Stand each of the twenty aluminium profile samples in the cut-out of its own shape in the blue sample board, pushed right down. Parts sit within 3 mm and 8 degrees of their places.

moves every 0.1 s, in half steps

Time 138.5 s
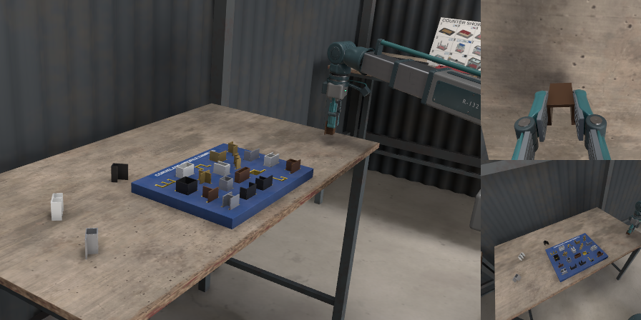C521 R585634700500600501459501409025e602582682

R397442420498442500500
R385466408498428500500
R381484406498420500500
R383494406500412500500
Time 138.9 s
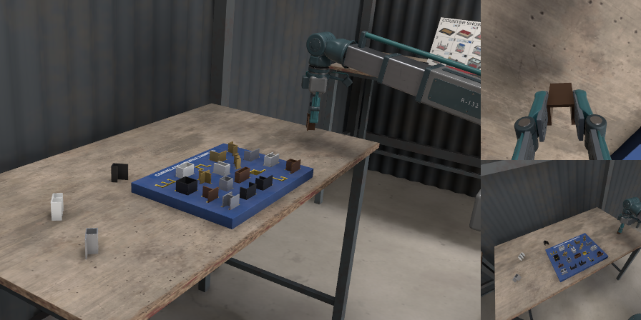C521 R567629686500600500496500400025e586575669

R387498410500408500500
R391500414498404500500
R393500416498402500500
R395500418498398500500
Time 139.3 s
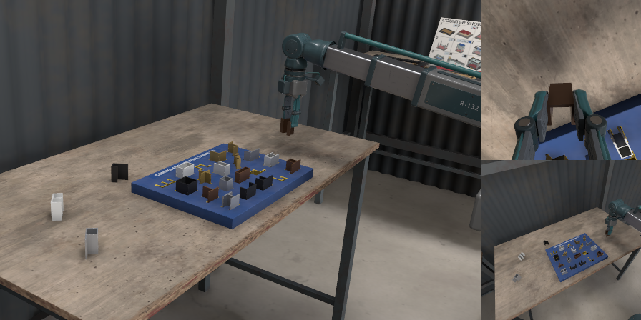C521 R545628668501600500558500418025e568575657

R397500418498396502500
R399500420498396502500
R401500422498396500500
R401500422500396500500
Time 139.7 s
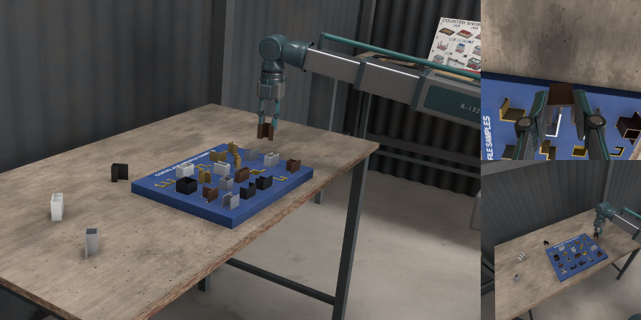C521 R527628654501600500595500469025e552575645

R399500420500396500500
R397500418500396500500
R395500416498398500500
R391502414498402500500
